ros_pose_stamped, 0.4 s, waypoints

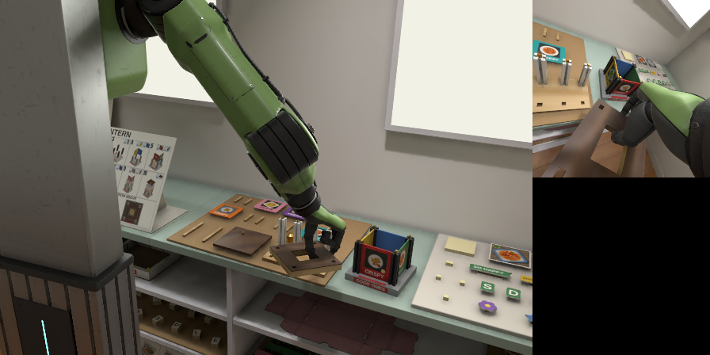R 249 -424 123, -6 3 -100, 66 -74 -6, 18, tips 15 24 124, 15 70 125, 7 45 63, -10 43 56. Base. Camera -734 -640 685, 88 32 -35, 35 -94 1
pose: {position: {x: 0.2490, y: -0.4236, z: 0.1227}, orientation: {x: -0.934, y: -0.357, z: 0.020, w: 0.025}}
gripper: {position: 0.0183}
thumb: {thumb_x: 0.0149, thumb_y: 0.0241, thumb_z: 0.1243}
index: {index_x: 0.0149, index_y: 0.0703, index_z: 0.1251}
middle: {middle_x: 0.0066, middle_y: 0.0446, middle_z: 0.0626}
ring: {ring_x: -0.0099, ring_y: 0.0430, ring_z: 0.0561}
base: {forward: 0.0000, left: 0.0000, turn_left: 0.000}

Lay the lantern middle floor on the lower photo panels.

pose: {position: {x: 0.3375, y: -0.5081, z: 0.1514}, orientation: {x: -0.995, y: -0.098, z: -0.003, w: -0.037}}
gripper: {position: 0.0030}
thumb: {thumb_x: 0.0166, thumb_y: 0.0433, thumb_z: 0.1192}
index: {index_x: 0.0176, index_y: 0.0505, index_z: 0.1199}
middle: {middle_x: 0.0066, middle_y: 0.0446, middle_z: 0.0625}
ring: {ring_x: -0.0099, ring_y: 0.0431, ring_z: 0.0561}
